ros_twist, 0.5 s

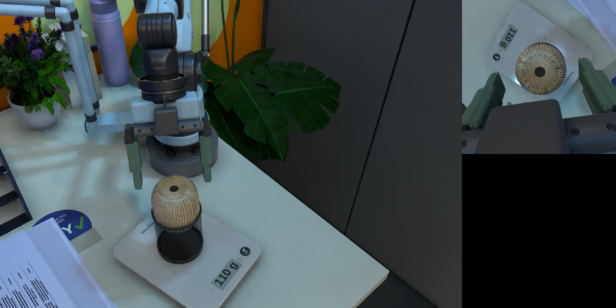R 255 -8 938, 38 2 -92, 6 -100 0, 94. Camera 734 31 1414, -74 8 -67, 10 100 1

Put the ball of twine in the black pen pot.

twist: {linear: {x: -0.026, y: 0.000, z: 0.081}, angular: {x: 0.00, y: 0.00, z: 0.00}}
gripper: {position: 0.094}
